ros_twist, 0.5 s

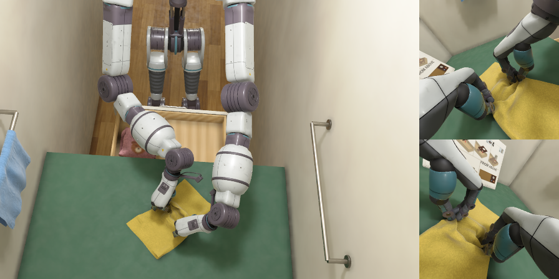R 736 -60 822, 4 2 -100, 75 -66 2, 0, tips 21 44 152, 33 60 154, 7 58 153. L 831 22 832, -13 -4 -99, -26 96 0, 0, tips 24 -50 152, 30 -69 155, 6 -65 152. Base. Camera 1227 -76 2385, -45 13 -88, 6 99 11

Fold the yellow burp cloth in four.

right_twist: {linear: {x: -0.003, y: 0.003, z: -0.001}, angular: {x: 0.00, y: 0.00, z: 0.00}}
right_gripper: {position: 0.000}
right_thumb: {thumb_x: 0.000, thumb_y: 0.000, thumb_z: 0.000}
right_index: {index_x: 0.000, index_y: 0.003, index_z: 0.003}
right_middle: {middle_x: 0.000, middle_y: 0.000, middle_z: 0.000}
left_twist: {linear: {x: 0.000, y: 0.000, z: 0.000}, angular: {x: 0.00, y: 0.00, z: 0.00}}
left_gripper: {position: 0.000}
left_thumb: {thumb_x: 0.000, thumb_y: 0.000, thumb_z: 0.000}
left_index: {index_x: 0.000, index_y: 0.000, index_z: 0.000}
left_middle: {middle_x: 0.000, middle_y: 0.000, middle_z: 0.000}
cmd_vel: {linear: {x: 0.000, y: 0.000}, angular: {z: 0.000}}
